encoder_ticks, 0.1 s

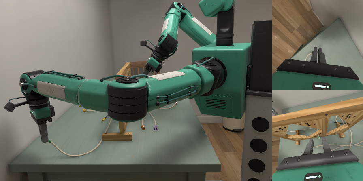R joints 133 -6 -97 114 -96 66 -79, 384 203 1020, 57 29 -77, 46 -89 1, 30. L joints 107 82 -104 84 92 -94 -111, 515 655 888, -1 0 -100, 92 -38 -1, 5. Torso joints 500. Base. Camera -179 1101 1243, 53 -81 -25, -84 -54 -5
3565,1976,947,3349,957,2798,1144,30,3267,2978,865,3002,3092,981,788,5,500,0,0,2048

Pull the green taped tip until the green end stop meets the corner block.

3565,1977,948,3347,959,2798,1143,30,3252,2933,846,3019,3109,1019,847,0,499,0,0,2048
